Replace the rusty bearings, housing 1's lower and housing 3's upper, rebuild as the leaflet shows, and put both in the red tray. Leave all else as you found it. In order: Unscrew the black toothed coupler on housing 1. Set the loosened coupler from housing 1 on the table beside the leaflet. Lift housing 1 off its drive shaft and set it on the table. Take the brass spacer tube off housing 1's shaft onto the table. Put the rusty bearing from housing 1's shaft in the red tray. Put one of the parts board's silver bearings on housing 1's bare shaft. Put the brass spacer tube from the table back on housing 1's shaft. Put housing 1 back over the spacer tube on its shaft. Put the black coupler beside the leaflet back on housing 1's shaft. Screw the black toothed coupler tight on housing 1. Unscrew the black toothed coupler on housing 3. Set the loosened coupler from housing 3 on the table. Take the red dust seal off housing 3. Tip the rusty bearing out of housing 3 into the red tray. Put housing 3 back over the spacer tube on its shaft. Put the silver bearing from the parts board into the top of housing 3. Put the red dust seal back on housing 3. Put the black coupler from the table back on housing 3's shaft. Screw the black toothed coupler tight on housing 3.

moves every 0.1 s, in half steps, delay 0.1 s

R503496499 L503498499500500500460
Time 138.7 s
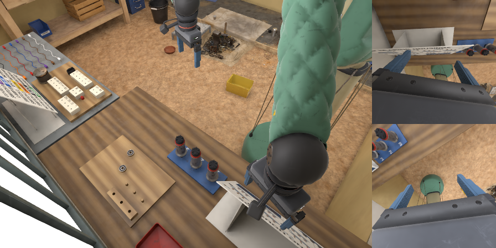C552 R498634438500600500449500586110e490591563 L541633295500600500449500586110e570506395

L505492484498502499460
L507484460495504497460
L505472431490506494475
L505462408486510492500e486536457
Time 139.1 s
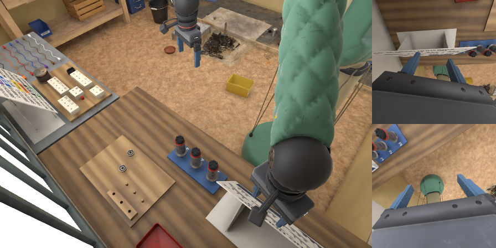C552 R498634438500600500449500586110e490590563 L541630287503600496451505587060e569508393

L506454395485512489500e487540451
L509452392484512488500e485546450
R504498500 L509452397483512486500e482552455
L508448394480512484500e483554453
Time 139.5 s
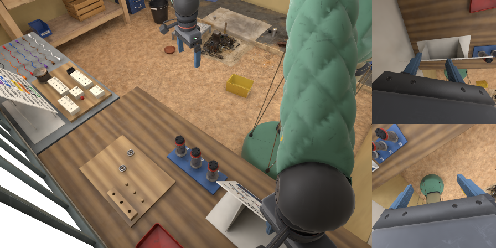C552 R498634438500600500449500586110e490591563 L542622267510599486459517590060e568511386

L510448395479510481500e483558449
L511448398479510481500
L513444394478510478500
L517446392477508475500
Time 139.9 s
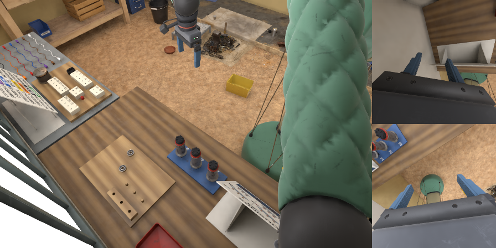C552 R498634438500600500449500586110e490591564 L543611244523593471470535589060e566519378

L516444396475508472500e485580443
L518438397471508467500e485586445
L519428403461506459500e479602453
L515418410454508448500e475622460
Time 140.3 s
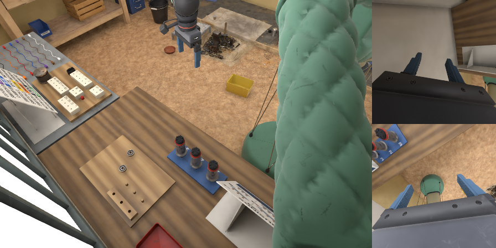C552 R498634438500600500449500586110e490590564 L547596218544574449489561579060e563536367

L511412425450506439500e475638467
L513414445447504432500e475650472
L514422464446502429500e481654477
L518430478445500427500e490660478
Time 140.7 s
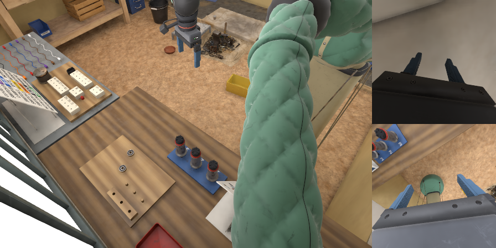C552 R498635438500600500449500586110e490591564 L549580206565531430521580556060e558555365

L512436495445498427500
L501440514447498428500
L486442536445498427500e517662482
L471442557445498427500e524654486
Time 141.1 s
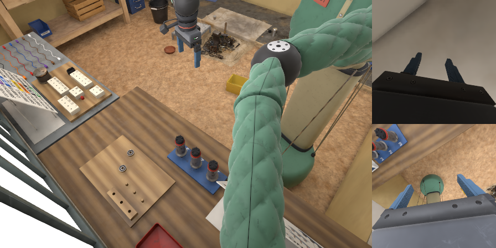C552 R498634438500600500449500586110e490590564 L548564208562460433568570522060e556594365

L460446576446496429500e533648487
L454450596443494430500e540644486
L453458605447494437500
L456466608450492443500e559628479
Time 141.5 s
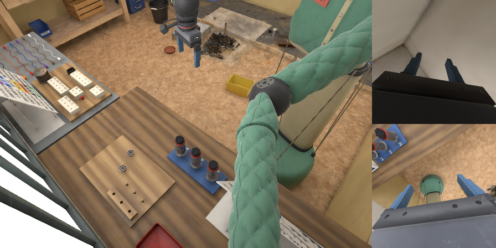C552 R498634439500600500449500586110e490591564 L539555224536418455592538506060e560617367

L456472616449490448500e562616476
L458478617451490453500e557592478
L460482618451492460500e550572478
L459484622449490461500e547560474
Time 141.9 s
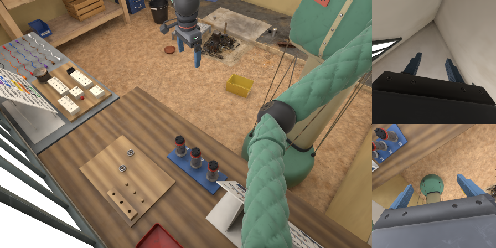C552 R499634438500600500449500586110e490590564 L527549252501400493600500506060e573645366

L460486620448490465500e547550471
L465490616449492468500e544538468
L466494619448494470500e543532465
L467498617448496474500e539524460
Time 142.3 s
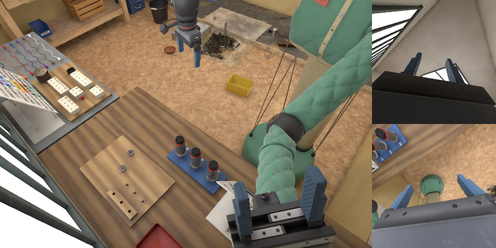C552 R498634438500600500449500586110e490590564 L518548275478405524597481514060e580654364

L468500620447498476500e536516458
L469504618446500478500e532506456
L471506615445502480500e526496455
L470508616445504480500e522490455
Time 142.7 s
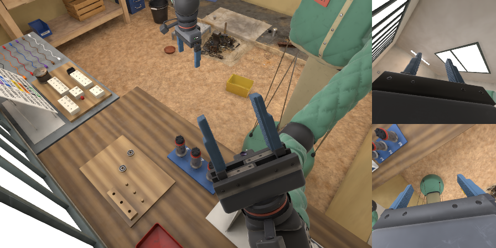C552 R498634438500600500449500586110e490591564 L509549303462430560592471526060e589660355

L472510616445506480500e517482454
L472512616444508481500e513472454
L474516612445510484500e507466456
L474518612445512484500e499460458
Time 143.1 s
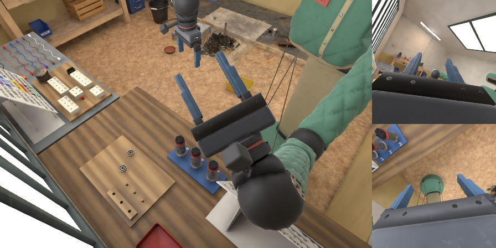C552 R498634438500600500449500586110e490590564 L501553328458464583590470532060e593656347

L475520610445512484500e493456464
L479522604446512485500e489452468
L485518586456512488500e486454476
L492512558469508494500e487464483
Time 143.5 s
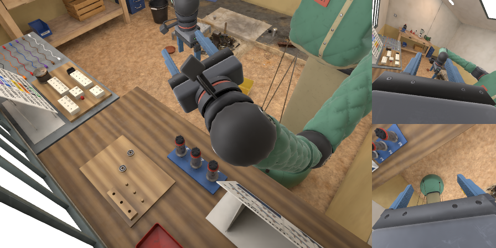C552 R498634438500600500449500586110e490590564 L495559350464502593590472535060e592649341

L500504532481504496500e489476491
hold
hold
hold
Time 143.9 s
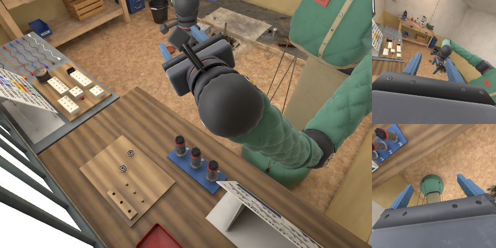C552 R498634438500600500449500586110e490591564 L494560354466510593590474536060e591647340

hold
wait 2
L506492501
hold
L507494500
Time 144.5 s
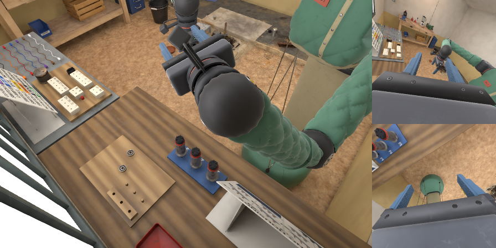C552 R498634438500600500449500586110e490591564 L494560354466510593590474536060e591646340

hold
hold
hold
B501500503
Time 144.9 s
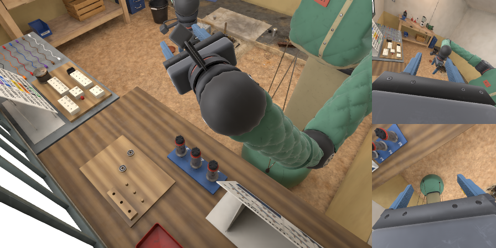C552 R498634438500600500449500586110e490591564 L495560354466510593590474536060e591646339

B505499511
B510498520
B515498530
B519497538
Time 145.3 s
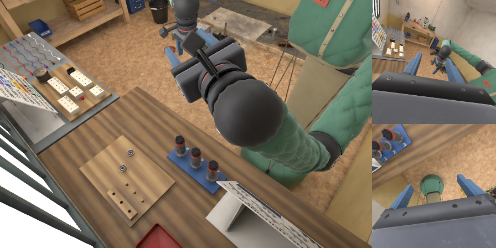C552 R497634428500600500444500583110e481591551 L499559343460510591587474541060e596646334

B522497544
B524497549
B525497550
B524497549
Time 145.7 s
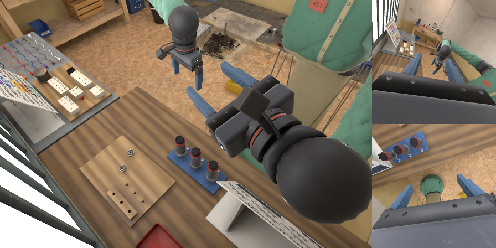C552 R496635403500600500434500575110e468591529 L508560319449510586582474551060e604646324

B523497547
B521497542
B517497535
B512498525
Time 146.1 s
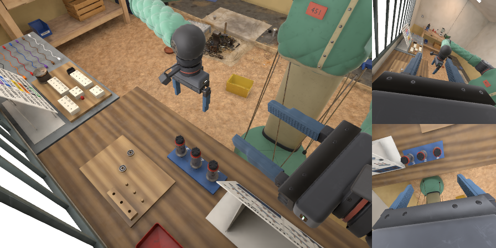C552 R500635376500600500424500565110e452590492 L523560295438510578574474562060e619646312

B508499516
hold
hold
hold
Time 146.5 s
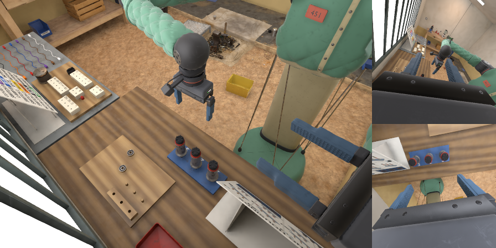C552 R501634371500600500422500563110e450590486 L527559291436510576572474564060e622647310

hold
hold
R507508489500522500460 L503500497
R511518485500548500460
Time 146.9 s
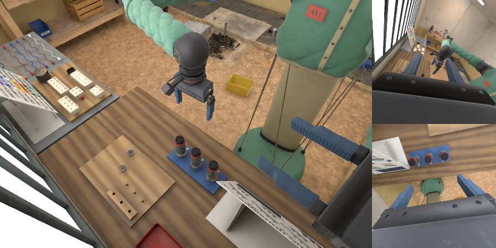C552 R501635371500600500424500564110e450591485 L527560290436510576572474564060e622646310

R516522482501568502460
R517522480501582502460
R517522483500586500464
R517522483498586501500e504518471
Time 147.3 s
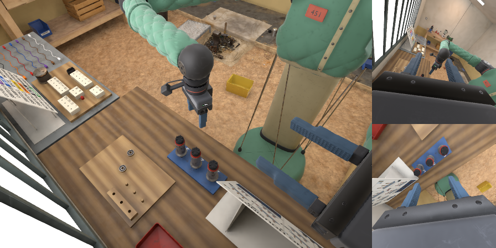C552 R504640367500600501468499595070e450594481 L527560291436510576572474564060e622647310

R514520483498588501500e506518469
R513518484500588500500e505520472
R513518484500588500500e505524475
R513518484498586501500e505520475
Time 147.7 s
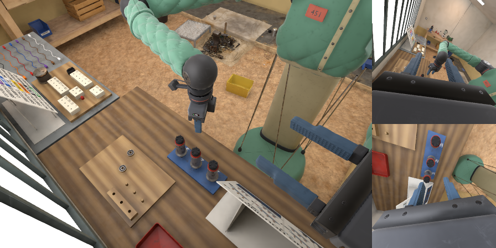C552 R506646362500600501541499591046e451598475 L527560291436510576572474564060e622647310

R511516485498586501500
R513516487500586500500
R514516486500588500500
R514516486500586500500
